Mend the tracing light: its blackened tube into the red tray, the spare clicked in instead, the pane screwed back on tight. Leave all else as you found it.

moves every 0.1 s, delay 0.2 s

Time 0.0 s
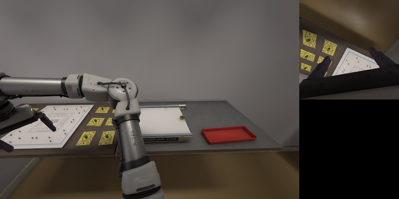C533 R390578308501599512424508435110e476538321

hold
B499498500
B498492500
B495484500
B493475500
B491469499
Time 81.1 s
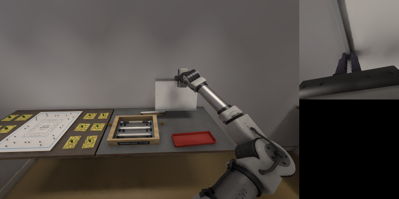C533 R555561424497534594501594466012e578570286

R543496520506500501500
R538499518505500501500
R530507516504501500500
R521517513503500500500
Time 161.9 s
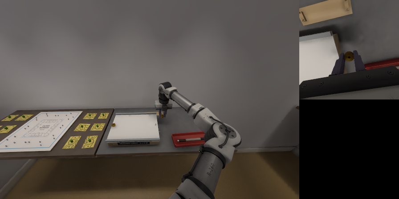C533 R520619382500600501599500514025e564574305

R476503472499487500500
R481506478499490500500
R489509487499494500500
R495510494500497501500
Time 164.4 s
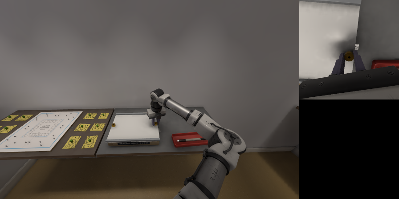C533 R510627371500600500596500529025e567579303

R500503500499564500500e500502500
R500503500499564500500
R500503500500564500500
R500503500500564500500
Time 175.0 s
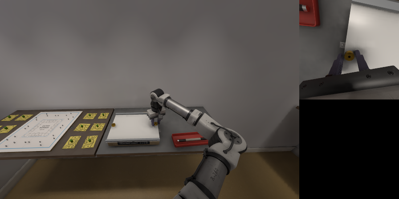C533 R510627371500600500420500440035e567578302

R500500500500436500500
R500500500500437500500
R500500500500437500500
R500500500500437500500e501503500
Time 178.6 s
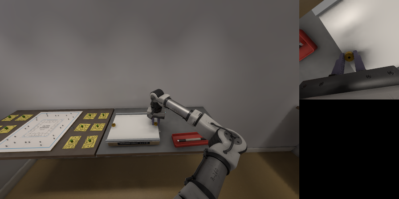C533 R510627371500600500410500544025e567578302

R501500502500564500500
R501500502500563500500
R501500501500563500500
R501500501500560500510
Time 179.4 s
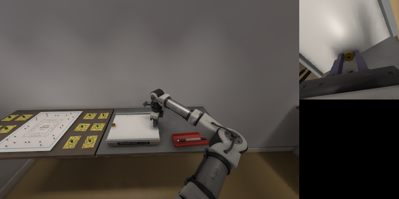C533 R510627371500600500535500594035e567577302

R500500500500475500500
R500500500500452500500
R500500500500439500500e499504502
R500500500500437500500
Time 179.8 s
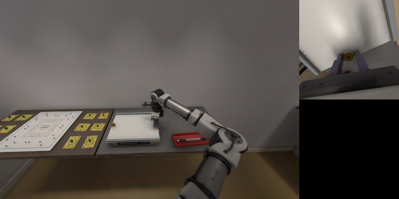C533 R510627371500600500503500600035e567577302

R500501500500437500500
R500500500501437500500
R500500500501436500500
R500500500501436500500
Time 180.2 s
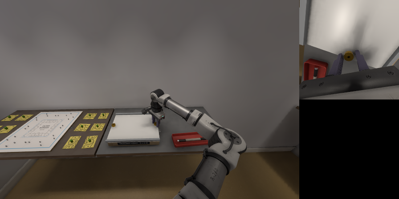C533 R510627371500600500417500556035e567578302

R500500500500437500500
R500500500500437500500e501503500
R500500500500437500500
R500500500500436500500
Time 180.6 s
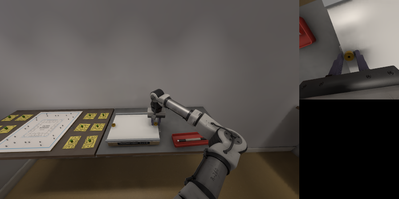C533 R510627371500600500402500480035e567578302

R500500500500436500500
R500500500501437500500
R500500500501437500500
R500500500500437500500e501502500
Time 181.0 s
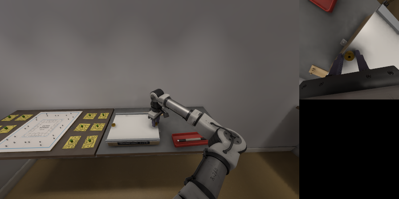C533 R510627371500600500465500406035e567578302

R500500500500437500500
R500500500500437500500
R500500500500436500500
R500500500500436500500
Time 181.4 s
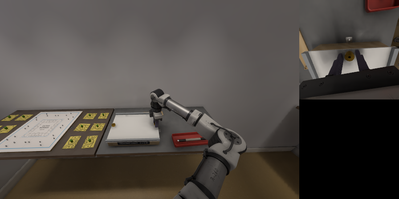C533 R510627371500600500551500414035e567578302

R500500500500437500500e501503501
R500500500500437500500
R500500500500437500500
R500500500500441500465
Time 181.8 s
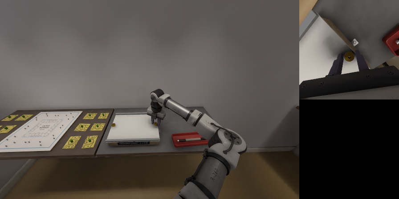C533 R510627371500600500597500476035e567579302

R500500500500461500500
hold
hold
hold
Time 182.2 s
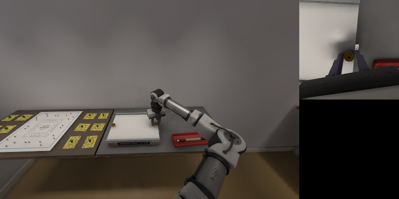C533 R510627371500600500595500532035e567579303

hold
hold
hold
R500500500500525500500
R500500500500550500500e501501500
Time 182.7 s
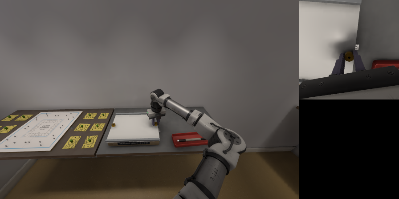C533 R510627371500600500595500531024e567579303

R500500500500562500500
R500500500500563500500
R500500500500563500500e500501501
R500500500500563500500
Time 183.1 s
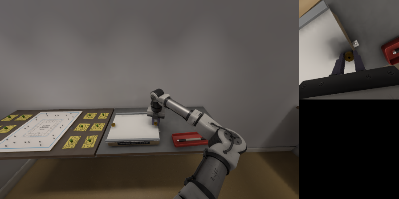C533 R510627371500600500590500456024e567578302

R499500500500563500500
R499500500500564500500
R499500500499564500500e500501501
R499500501499563500500
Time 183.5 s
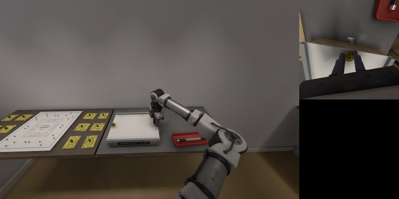C533 R510627371500600500521500402024e567578302

R499500501500563500500
R500500501500563500500
R500500501500563500500e501501500
R500500501500564500500
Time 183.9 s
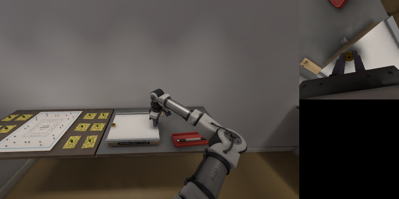C533 R510627371500600500429500430023e567578302

R500500501500564500500
R500500501500564500500
R500500501500563500500e499501502
R500500501500563500500
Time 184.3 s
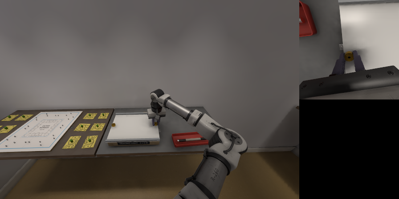C533 R510627371500600500401500513023e568578302

R500500501500563500500
R500500501500564500500
R500500501499564500500e500502501
R500500501499563500500
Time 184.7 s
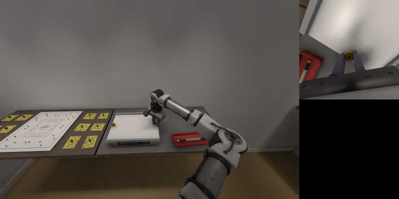C533 R510627371500600500439500579023e568578302

R500500501500563500500
R500500501500559500512
R500500501500539500500
R500500501500516500500
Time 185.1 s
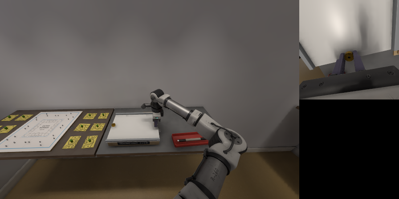C533 R510627371500600500521500598023e567578302

hold
R500500500500496500500
R500500500500475500500
R500500500500452500500
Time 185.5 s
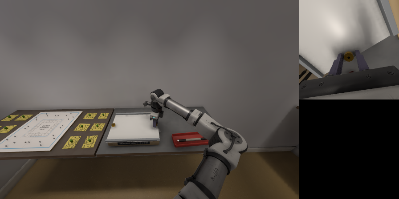C533 R510627371500600500534500594035e567578302

R500500500500440500500
R500500500500438500500e500504501
R500500500500438500500
R500500500500437500500
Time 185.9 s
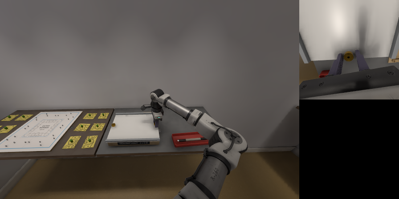C533 R510627371500600500460500592035e567578302

R501500500501437500500
R500500500501438500500
R500500500500438500500
R500500500500437500500
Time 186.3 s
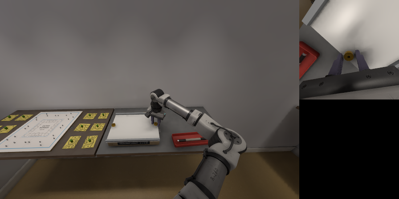C533 R510627371500600500401500516035e567578302

R500500500500437500500e501503500
R500500500501438500500
R500500500500438500500
R500500500500437500500
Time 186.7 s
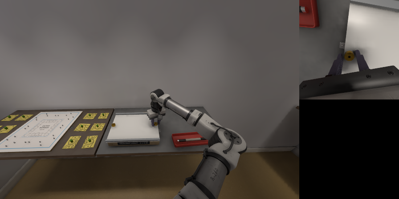C533 R510627371500600500418500442035e567578302

R500500500500437500500
R500500500500438500500
R500500500500438500500e501502500
R500500500500437500500
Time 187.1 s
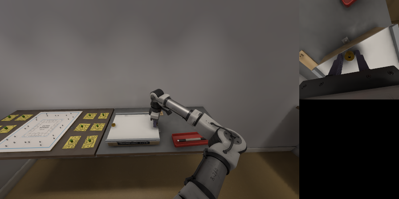C533 R510627371500600500493500400035e567578302

R500500500500437500500
R500500500500438500500
R500500500500438500500
R500500500500441500465
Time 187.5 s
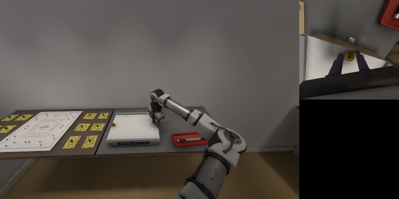C533 R510627371500600500573500432035e567578303

R500500500500462500500e501503500
R500500500500485500500
hold
hold
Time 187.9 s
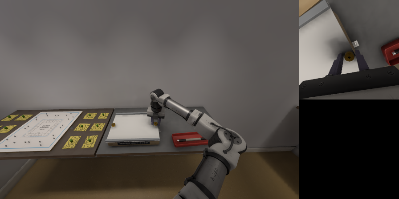C533 R510627371500600500598500481035e567579303

hold
R500500500500504500500
R500500500500525500500
R500500500500548500500
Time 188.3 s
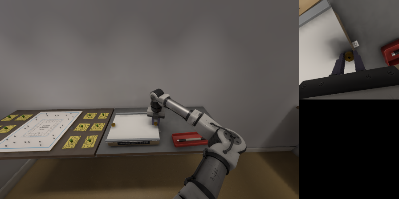C533 R510627371500600500598500479024e567578303

R500500500500560500500
R500500500500563500500e501502500
R499500500500563500500
R499500500500563500500
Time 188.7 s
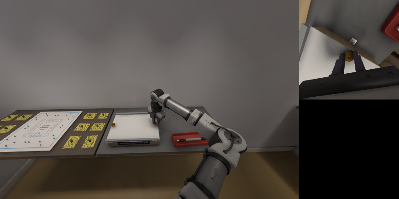C533 R510627371500600500557500418024e567578302

R499500500500563500500
R499500501500563500500e500501501
R499500501500563500500
R499500501500564500500
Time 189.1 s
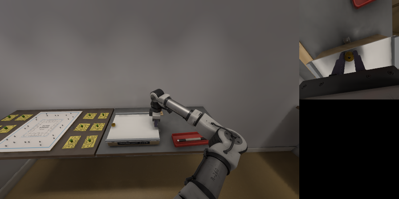C533 R510627371500600500471500404024e567578302

R499500501500564500500
R500500501500563500500e500501501
R500500501500563500500
R500500501500564500500
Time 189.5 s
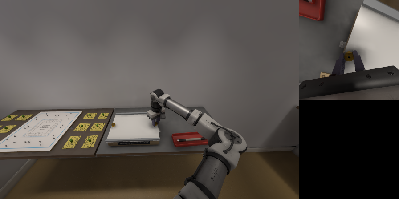C533 R510627371500600500404500473023e567578302

R500500501500564500500
R500500501500559500500e501501500
R500500501500538500500
R500500501500516500500
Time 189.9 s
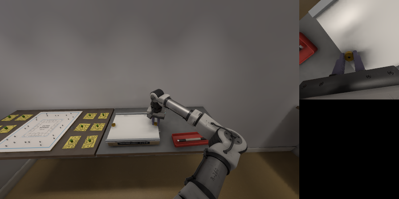C533 R510627371500600500412500548023e567578302

hold
hold
R500500501500523500500
R500500501500546500500
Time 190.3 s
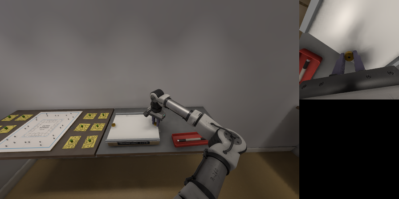C533 R510627371500600500420500560023e567578302

R500500501500558500500
R500500501500556500500e500501501
R500500501500537500500
R500500501500516500500
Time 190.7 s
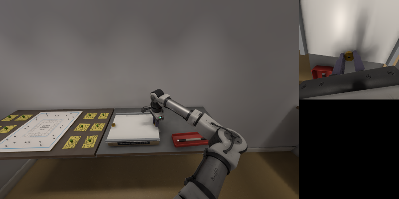C533 R510627371500600500485500599023e567578302

hold
hold
R500500501500517500500
R500500501500532500500
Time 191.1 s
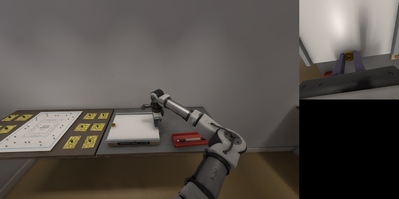C533 R510627371500600500490500600023e567578302

R500500501500540500500
R500500501500539500500
R500500501500526500500
hold
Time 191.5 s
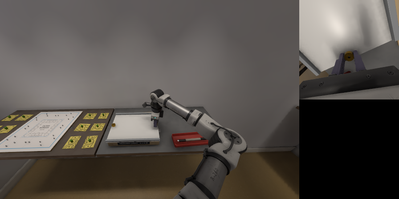C533 R510627371500600500536500593025e567578302

hold
hold
R500500501501501500511
hold
R500500501500500500500
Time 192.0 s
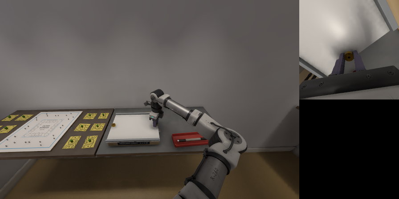C533 R510627371500600500545500589025e567578302

hold
hold
hold
R500498500501499500500
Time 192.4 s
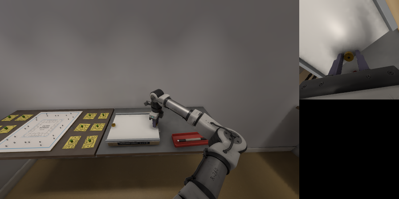C533 R510627371500600500545500589036e567578302

R500494500503496500500
R501486501506492499500
R501478501508488498500
R501471499511483497500
R501467494514478496500e512488483
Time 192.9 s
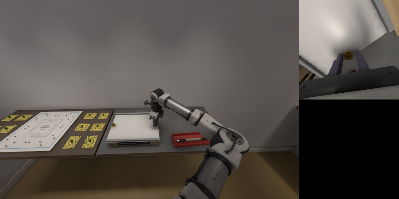C533 R510622371501600507536493593036e569575301

R501467487516476494534e516491477
R502470479516476492500e518491472
R502475473515477491500e518489468
R501479471514479490500e517492468
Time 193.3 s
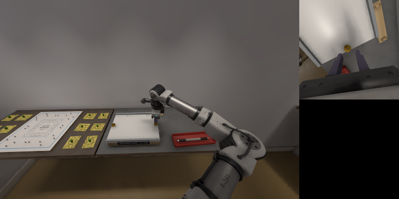C533 R510611368503597526507474596036e575571292

R501482473512482491500e514494471
R501485478510485492500
R501489483507489494500
R501493489505493496500
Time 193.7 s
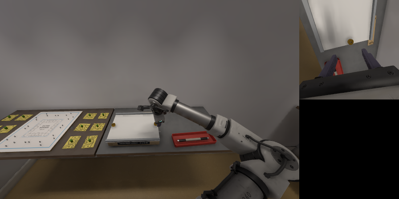C533 R511602357505589545476457587070e581567279

R500496494503496497500
hold
hold
hold
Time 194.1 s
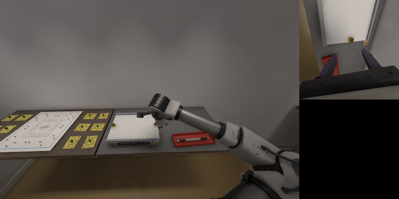C533 R511599352506585552465453581070e582567276

hold
hold
hold
hold
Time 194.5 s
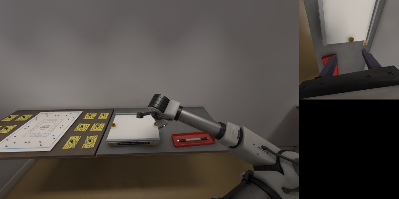C533 R511599352506585552465453581070e582567276

hold
hold
hold
hold
